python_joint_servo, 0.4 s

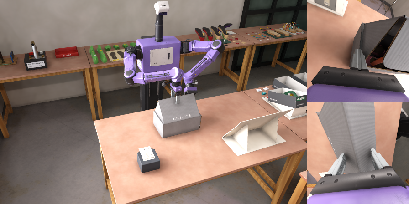R joints 76 20 109 88 28 129 106, 520 -38 232, 3 0 -100, -100 -3 -3, 75. L joints 113 36 36 132 -5 71 118, 486 132 145, 77 -12 -63, 2 -98 22, 0. Torso joints 794. Base. Camera 1936 -707 1255, -78 28 -56, 33 95 1
right.servo_j([1.321, 0.347, 1.906, 1.532, 0.483, 2.250, 1.845])
right.gripper.move(0.075)
left.servo_j([1.970, 0.632, 0.630, 2.297, -0.094, 1.245, 2.059])
left.gripper.move(0.000)
torso.move(0.794)
base.move(0.000, 0.000, 0.000)

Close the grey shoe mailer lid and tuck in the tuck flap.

right.servo_j([1.181, 0.407, 1.908, 1.697, 0.309, 2.080, 1.992])
right.gripper.move(0.072)
left.servo_j([1.962, 0.626, 0.631, 2.286, -0.084, 1.235, 2.057])
torso.move(0.793)
